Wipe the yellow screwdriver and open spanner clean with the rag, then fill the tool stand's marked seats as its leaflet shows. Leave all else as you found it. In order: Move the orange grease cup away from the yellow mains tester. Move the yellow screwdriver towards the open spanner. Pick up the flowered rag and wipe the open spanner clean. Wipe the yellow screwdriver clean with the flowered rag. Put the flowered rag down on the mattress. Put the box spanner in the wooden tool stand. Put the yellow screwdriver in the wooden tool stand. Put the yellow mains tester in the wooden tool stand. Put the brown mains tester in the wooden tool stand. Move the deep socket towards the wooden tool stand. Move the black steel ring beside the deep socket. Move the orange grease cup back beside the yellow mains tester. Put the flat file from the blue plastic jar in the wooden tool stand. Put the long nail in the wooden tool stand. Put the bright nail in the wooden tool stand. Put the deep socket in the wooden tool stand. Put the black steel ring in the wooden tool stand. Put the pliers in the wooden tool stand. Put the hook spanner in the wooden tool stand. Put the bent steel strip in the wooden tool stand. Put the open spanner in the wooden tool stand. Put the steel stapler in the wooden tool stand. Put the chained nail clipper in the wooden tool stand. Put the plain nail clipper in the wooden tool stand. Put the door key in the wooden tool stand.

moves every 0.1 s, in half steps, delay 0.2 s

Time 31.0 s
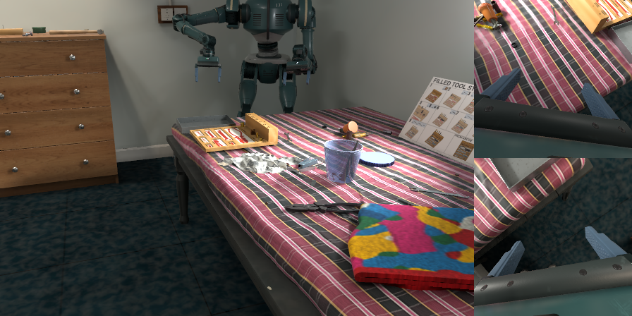C520 R456608834495594466401500514110e419536916 L569607804480571432408510537110e610600901

B505526429
B504525432
B504524434
B504523436
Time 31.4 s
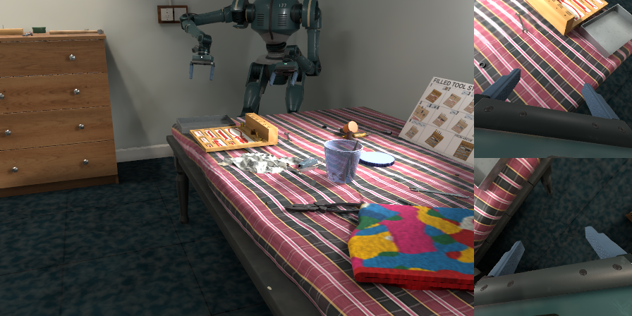C520 R447608854488594468407500536110e429536942 L550607799466571438419510557110e612600885

B504522439
B503521443
B503520447
B503518450
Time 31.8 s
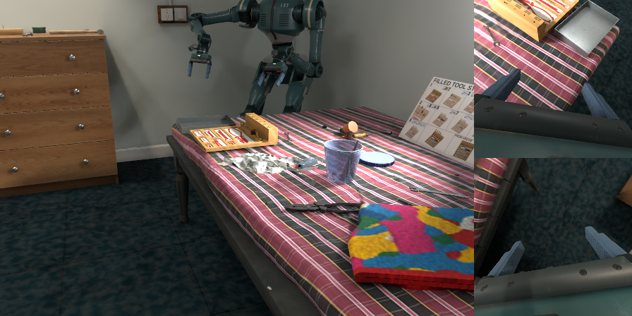C520 R443608870483594471414500551110e438536957 L535607798456571445430510570110e611600874

B503517454
B502515458
B502514462
B501512466
